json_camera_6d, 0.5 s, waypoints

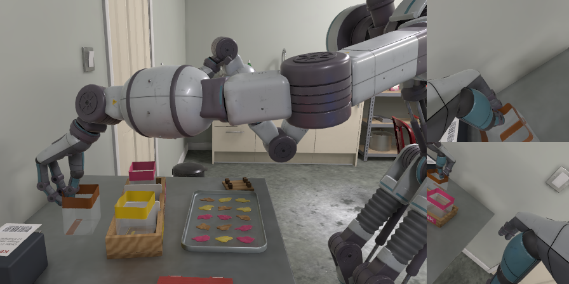R -76 -103 1207, 0 97 26, -99 2 -10, 119, tips 21 -14 152, 30 130 154, 6 130 155. L -356 128 815, 0 97 25, 100 1 -4, 0, tips 21 -48 154, 30 -65 156, 6 -63 154. Base. Camera 418, 0 -97 -26
{"right": {"position": [-0.076, -0.103, 1.207], "rotation": [0.101, 0.254, -0.962, -0.995, 0.023, -0.098], "gripper": 0.119, "thumb": [0.021, -0.014, 0.152], "index": [0.030, 0.130, 0.154], "middle": [0.006, 0.130, 0.155]}, "left": {"position": [-0.356, 0.128, 0.815], "rotation": [0.045, -0.254, 0.966, 0.999, 0.013, -0.043], "gripper": 0.000, "thumb": [0.021, -0.048, 0.154], "index": [0.030, -0.065, 0.156], "middle": [0.006, -0.063, 0.154]}, "base": [0.000, 0.000, 0.000]}

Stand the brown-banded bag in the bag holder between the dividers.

{"right": {"position": [-0.076, -0.104, 1.207], "rotation": [0.101, 0.254, -0.962, -0.995, 0.022, -0.098], "gripper": 0.119, "thumb": [0.021, -0.014, 0.152], "index": [0.030, 0.130, 0.154], "middle": [0.006, 0.130, 0.155]}, "left": {"position": [-0.355, 0.100, 0.808], "rotation": [0.045, -0.254, 0.966, 0.999, 0.013, -0.043], "gripper": 0.000, "thumb": [0.022, -0.057, 0.151], "index": [0.029, -0.057, 0.153], "middle": [0.006, -0.061, 0.153]}, "base": [0.000, 0.000, 0.000]}
